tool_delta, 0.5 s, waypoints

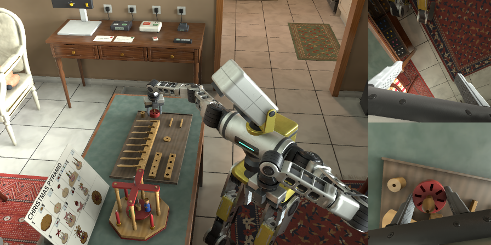R -198 1251 1767, -5 98 17, 96 0 27, 60. L 241 946 779, 0 100 0, 69 0 -72, 110. Base. Camera 2097, -1 60 80, 100 2 0

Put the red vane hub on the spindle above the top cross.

R444449416500489499490 L500500500 B500500500
